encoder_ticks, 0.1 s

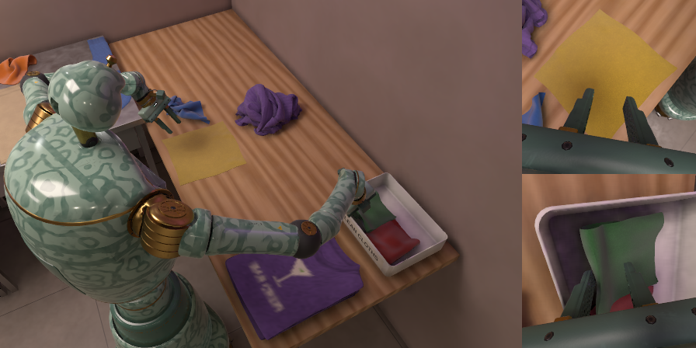R joints 67 42 -74 57 80 -67 -38, 631 -412 850, 35 -9 -93, 90 -24 37, 40. L joints 46 75 -57 116 105 -60 -38, 434 283 941, 27 -48 -83, -96 -14 -23, 40. Torso joints 356. Base. Camera -148 -733 1984, 46 45 -77, 68 -74 -3
2814,2528,1208,2697,2963,1286,1613,40,2576,2901,1403,3362,3241,1369,1617,40,356,0,0,2048

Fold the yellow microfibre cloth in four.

2829,2555,1212,2747,2980,1242,1643,40,2576,2902,1403,3363,3241,1370,1617,40,356,0,0,2048
